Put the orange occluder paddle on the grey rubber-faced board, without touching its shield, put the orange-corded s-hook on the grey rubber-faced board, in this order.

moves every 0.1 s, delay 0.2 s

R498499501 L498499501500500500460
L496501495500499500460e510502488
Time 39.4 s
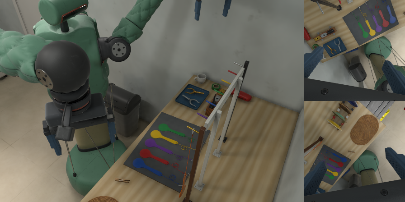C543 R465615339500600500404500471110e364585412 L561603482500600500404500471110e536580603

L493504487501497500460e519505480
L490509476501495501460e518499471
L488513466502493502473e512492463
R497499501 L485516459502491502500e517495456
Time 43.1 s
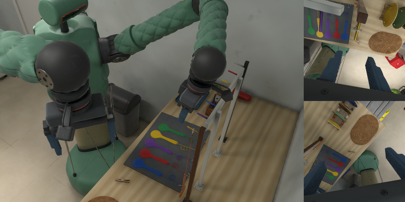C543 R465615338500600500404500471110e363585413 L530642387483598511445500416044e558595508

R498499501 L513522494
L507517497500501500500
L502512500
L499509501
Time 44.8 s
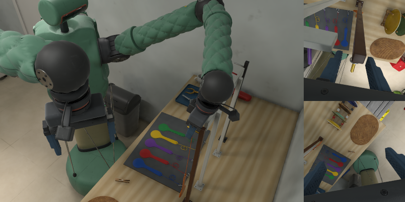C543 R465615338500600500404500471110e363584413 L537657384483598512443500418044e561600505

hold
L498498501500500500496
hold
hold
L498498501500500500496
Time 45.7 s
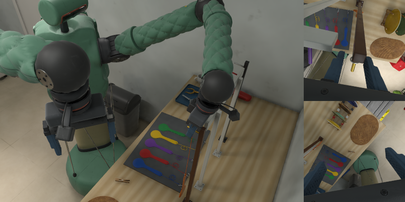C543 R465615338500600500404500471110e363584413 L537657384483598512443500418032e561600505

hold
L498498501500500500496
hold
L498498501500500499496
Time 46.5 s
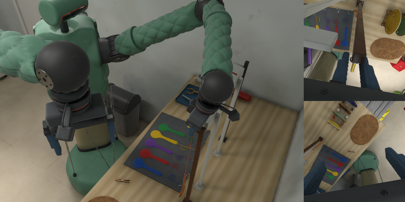C543 R465615338500600500404500471110e363584413 L537657384483598512443501418017e561600504

hold
L498498501500500500496
L498498501
L498498501500500500505
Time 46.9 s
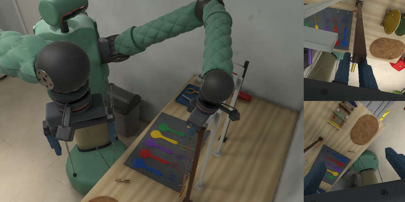C543 R465615338500600500404500471110e363584413 L537657384483598512443500418016e561600505

hold
hold
L493496505
L487494509500499499500
L484494511
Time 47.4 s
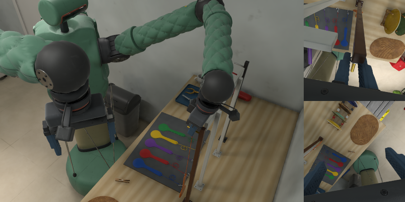C543 R465615338500600500404500471110e363584413 L537657384482598512443500418016e561600505

L485494511
L488496514
L492498519
L496498526e510508512
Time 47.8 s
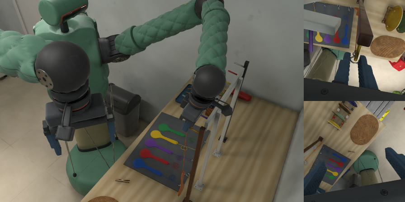C543 R465615339500600500404500471110e363584413 L531656388483598512444500417016e561598508

L499498531
L500498533
L499498534
L501498536
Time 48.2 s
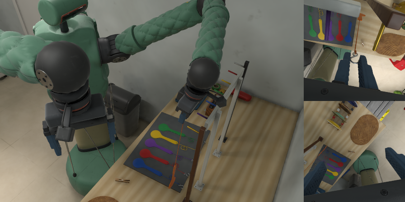C543 R465615338500600500404500471110e363584412 L530656398483598512444500417016e565600517

L506498540
L516498543
L525498546e518527536
L529498546e518531536
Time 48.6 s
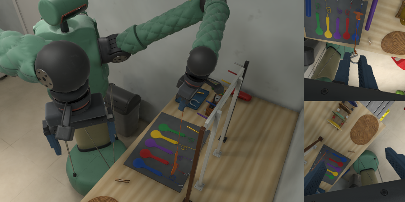C543 R465615339500600500404500471110e363584412 L532655413483598511444500417016e571603531

L529498546
L528497546
L527498545
L528498546
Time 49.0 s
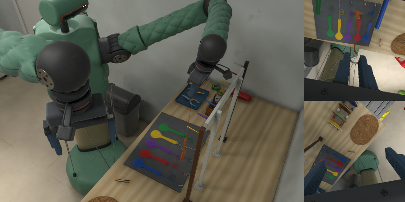C543 R465615339500600500404500471110e363585412 L544655432483598511444500417016e578616550

L528498545e511542528
L529498546e510546527
L527498543e508545523
L520498532e504529515
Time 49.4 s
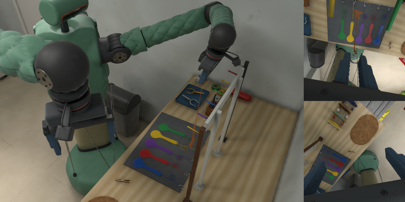C543 R465615338500600500404500471110e363585412 L556655451483598511444500417016e584634567

L511498519e500509510
L506497513e498498508
L505497513e497496510
L506498514e496494512
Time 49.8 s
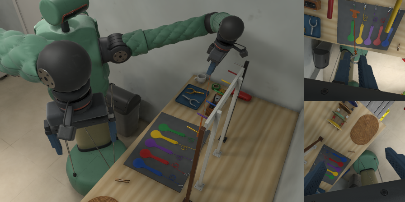C543 R465615339500600500404500471110e363585412 L566656465483598511444500417016e586649575

L508498515e495491513
L509498515e494488514
L509498516e494489513
L508498517e493488515
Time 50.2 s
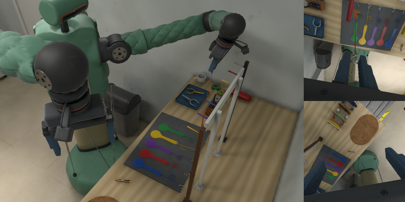C543 R465615338500600500404500471110e363585412 L569655470483598512444500417016e585649581

L509498518e492487517
L509498519e492488516
L508498517e493490514
L506499513e494489509
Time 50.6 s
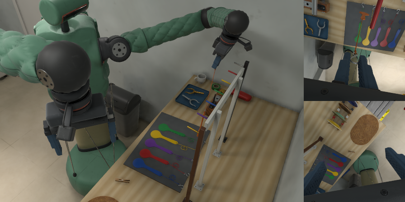C543 R465615338500600500404500471110e363585412 L574655477483598512444500417016e582647588

L503499508
hold
hold
hold
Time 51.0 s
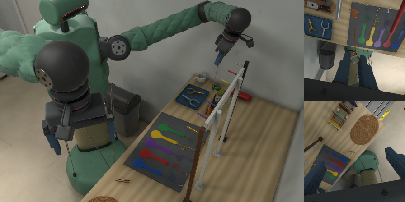C543 R465615339500600500404500471110e363585412 L577655482483598512444500417016e578642595

hold
hold
hold
hold
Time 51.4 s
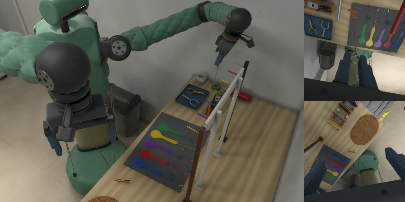C543 R465615338500600500404500471110e363585412 L577655482483598512444500417016e578642595

hold
hold
hold
hold
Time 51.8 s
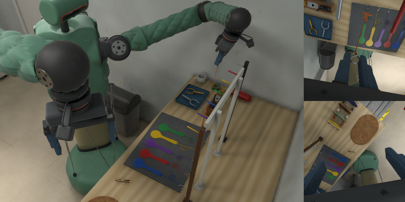C543 R465615339500600500404500471110e363585412 L577655482483598512444500417016e578642595

hold
hold
hold
hold
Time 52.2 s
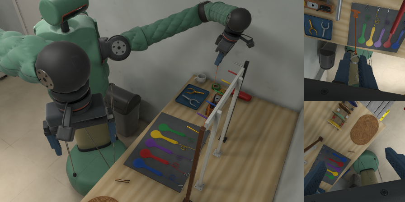C543 R465615338500600500404500471110e363585412 L577655482483598512444500417016e578642595

hold
hold
hold
hold
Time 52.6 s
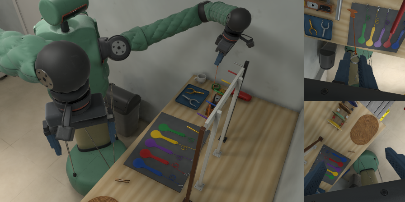C543 R465615338500600500404500471110e363585412 L577655482483598512444500417016e578642595

hold
hold
hold
hold
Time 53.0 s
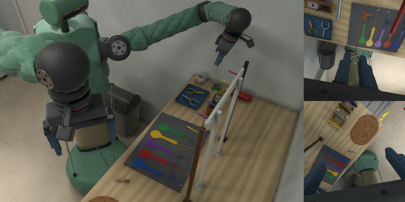C543 R465615338500600500404500471110e363585412 L577655482483598512444500417016e578642595

hold
hold
hold
hold
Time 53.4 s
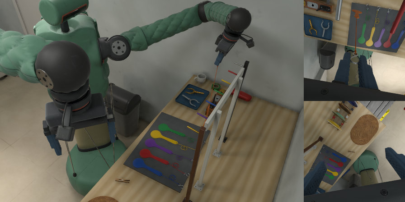C543 R465615338500600500404500471110e363585412 L577655482483598512444500417016e578642595

hold
hold
hold
hold
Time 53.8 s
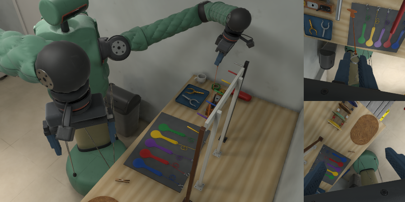C543 R465615338500600500404500471110e363585412 L577655482483598512444500417016e578642595

hold
hold
hold
hold
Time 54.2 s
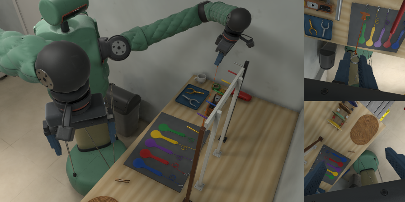C543 R465615338500600500404500471110e363585412 L577655482483598512444500417016e578642595

hold
hold
Le502500495
Le497487499
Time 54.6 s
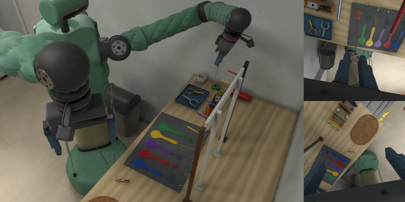C543 R465615338500600500404500471110e363585412 L577655482483598512444500417016e578642595

Le491473503
Le488467503
Le487466502
Le487466500
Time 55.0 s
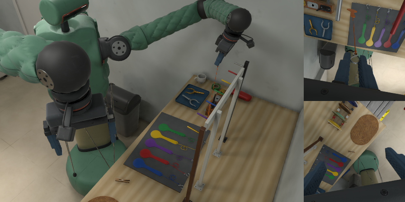C543 R465615338500600500404500471110e363585412 L577655482483598512444501417016e576635597

Le486466499
Le486467497
Le485467495
Le484467493
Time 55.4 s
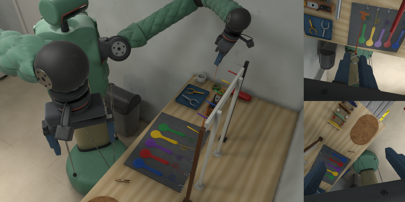C543 R465615338500600500404500471110e363585412 L577655482483598512444501417016e569620600

Le483467492
Le483467490
Le484468488
Le488476488
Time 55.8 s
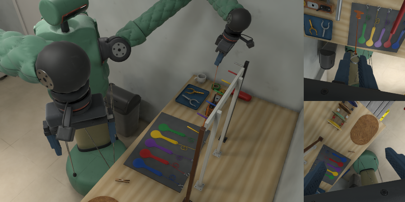C543 R465615338500600500404500471110e363585412 L577655482483598512444500417016e560605600

hold
hold
hold
hold
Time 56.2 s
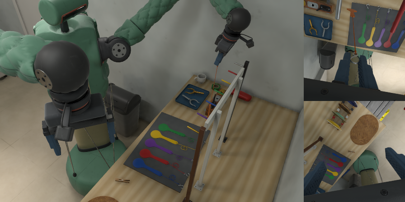C543 R465615338500600500404500471110e363586412 L577655482483598512444501417016e553594599

hold
hold
hold
hold
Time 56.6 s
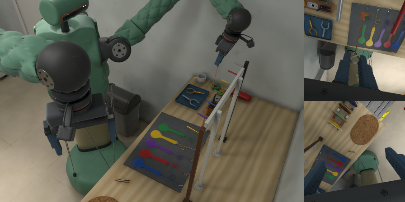C543 R465615339500600500404500471110e363585412 L577656482483598512444500417016e553595599

L499498501
hold
hold
hold
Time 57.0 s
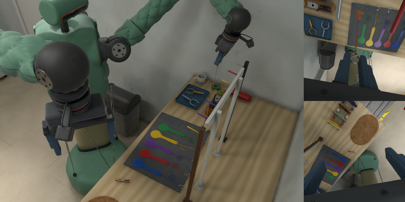C543 R465615338500600500404500471110e363585412 L577655482483598512444500417016e553595599

hold
hold
hold
hold
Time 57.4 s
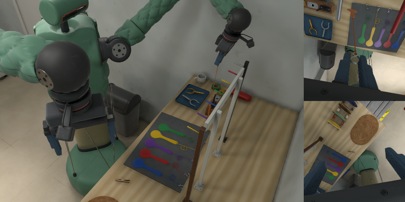C543 R465615338500600500404500471110e363585412 L577655482483598512444500417016e553595599

hold
hold
hold
hold
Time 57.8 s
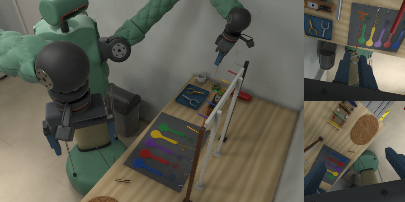C543 R465615338500600500404500471110e363585412 L577655482483598512444500417016e553595599

hold
hold
hold
hold
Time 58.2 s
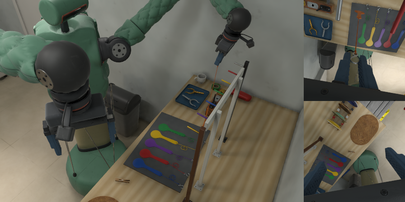C543 R465615338500600500404500471110e363585412 L577655482483598512444500417016e553595599

hold
hold
hold
hold
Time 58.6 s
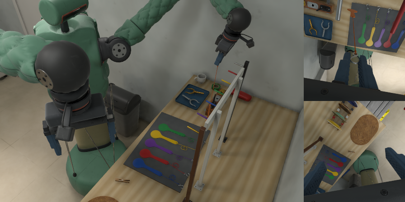C543 R465615338500600500404500471110e363585412 L577655482483598512444500417016e553595599

hold
hold
hold
hold
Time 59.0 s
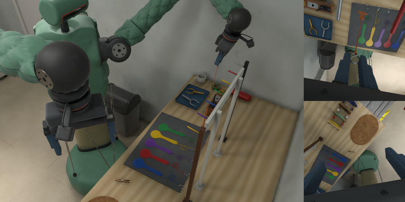C543 R465615338500600500404500471110e363585412 L577655482483598512444500417016e553595599

hold
hold
hold
hold
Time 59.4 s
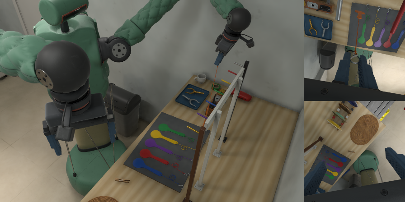C543 R465615338500600500404500471110e363585412 L577655482483598512444500417016e553595599

hold
hold
hold
hold
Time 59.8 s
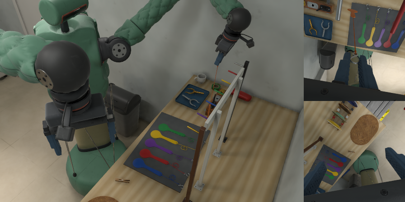C543 R465615338500600500404500471110e363585412 L577655482483598512444500417016e553595599

hold
hold
hold
hold
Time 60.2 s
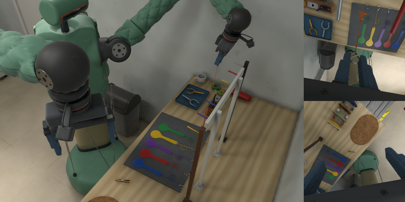C543 R465615338500600500404500471110e363585412 L577655482483598512444500417016e553595599

hold
hold
hold
hold
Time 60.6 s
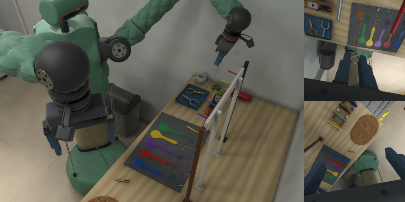C543 R465615338500600500404500471110e363585412 L577655482483598512444500417016e553595599

hold
hold
hold
hold
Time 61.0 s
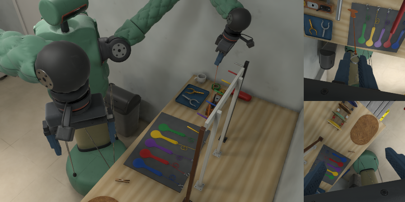C543 R465615338500600500404500471110e363585412 L577655482483598512444500417016e553595599

hold
L494499495
L491501489499501500500
L493503491
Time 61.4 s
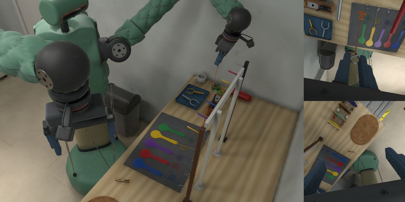C543 R465615338500600500404500471110e363585412 L577655482483598512444500417016e553595599

L498504499
L502505508
L505505513
L505505514e503503500
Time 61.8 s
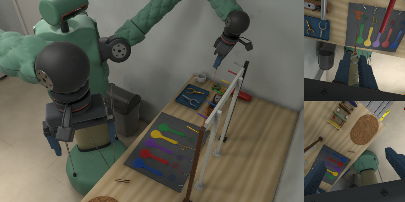C543 R465615338500600500404500471110e363586412 L575657478483598511443500418016e555595596

L503505510
L499503502
L496502496
L496501496
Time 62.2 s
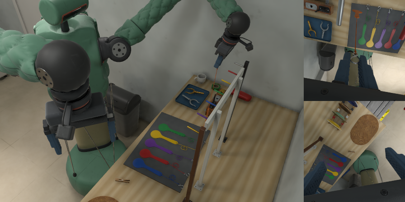C543 R465615339500600500404500471110e363585412 L578660483483598511443499418016e554596600

hold
hold
hold
hold
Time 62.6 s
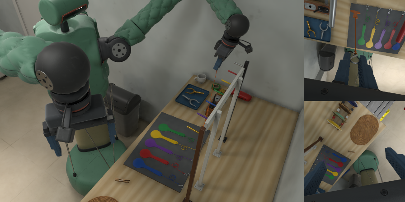C543 R465615338500600500404500471110e363585412 L577662482483598511443500418016e555596599

hold
hold
hold
hold
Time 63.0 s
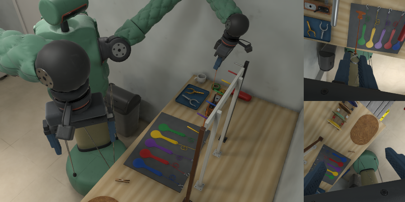C543 R465615339500600500404500471110e363585412 L577661482483598511443500418016e554596599

hold
hold
hold
hold
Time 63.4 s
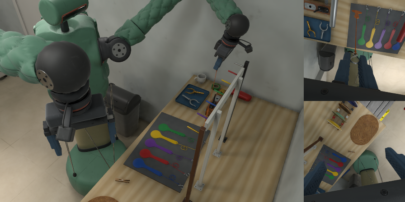C543 R465615338500600500404500471110e363585412 L577661482483598511443500418016e554596599

hold
hold
hold
hold
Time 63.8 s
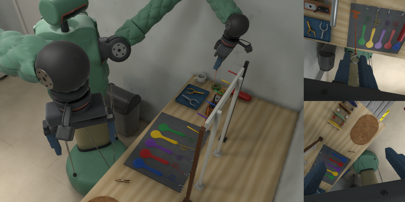C543 R465615339500600500404500471110e363585412 L577661482483598511443500418016e554596599

hold
hold
hold
hold
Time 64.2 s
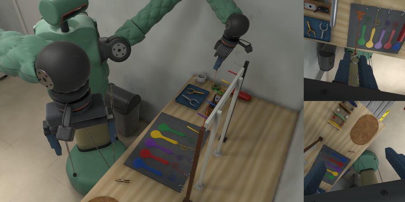C543 R465615338500600500404500471110e363585412 L577661482483598511443500418016e554596599

hold
hold
hold
hold
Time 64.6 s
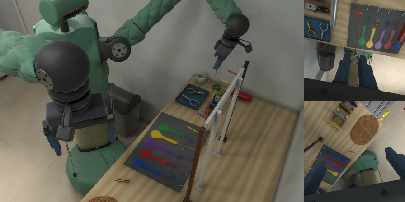C543 R465615338500600500404500471110e363585412 L577661482483598511443500418016e554596599

hold
hold
hold
hold
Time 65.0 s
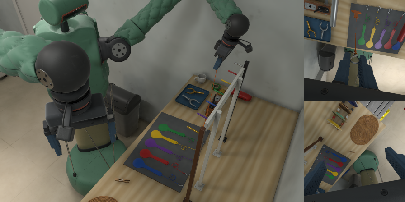C543 R465615338500600500404500471110e363585412 L577661482483598511443500418016e554596599

hold
hold
hold
hold
